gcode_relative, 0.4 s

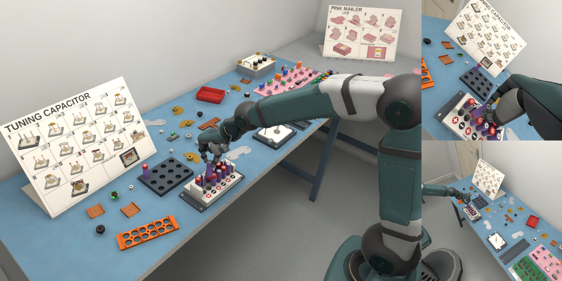R 567 -77 140, 0 0 -100, 98 -18 0, 6, tips 15 31 124, 16 60 126, 7 44 63. Base. Camera 183 582 797, 40 -69 -60, -85 -52 3

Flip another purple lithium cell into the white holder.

G91 G1 X2.2 Y-1.0 Z-45.3 A0.0 B0.0 C0.0 S0.0
